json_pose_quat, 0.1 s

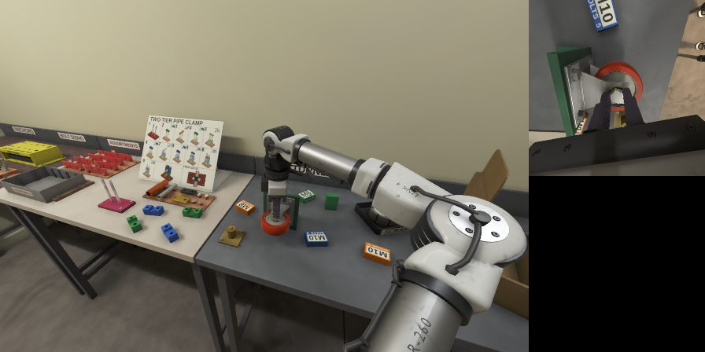R 729 -29 129, 0 0 -100, -100 2 0, 20. Base. Camera 261 1 515, 87 1 -49, 1 -100 0
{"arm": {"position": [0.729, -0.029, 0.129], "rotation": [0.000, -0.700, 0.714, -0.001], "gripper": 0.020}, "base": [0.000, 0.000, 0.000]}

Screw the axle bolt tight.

{"arm": {"position": [0.729, -0.028, 0.129], "rotation": [0.000, -0.547, 0.837, -0.001], "gripper": 0.000}}
